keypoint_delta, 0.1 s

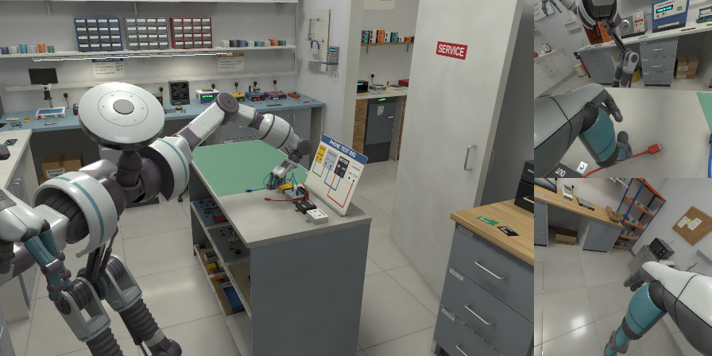R -404 423 595, 0 100 0, 92 0 -40, 119, tips 21 -14 152, 30 130 154, 6 130 155. L 36 833 1907, -26 95 15, 55 2 84, 11, tips 24 -36 133, 26 -81 135, 8 -54 92. Base. Camera 1825, 0 38 93, 100 0 0

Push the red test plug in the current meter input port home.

R500500500499500500499500500t500500500 L507528509505500506500500499t500500500i500499500m500500500 B500500500
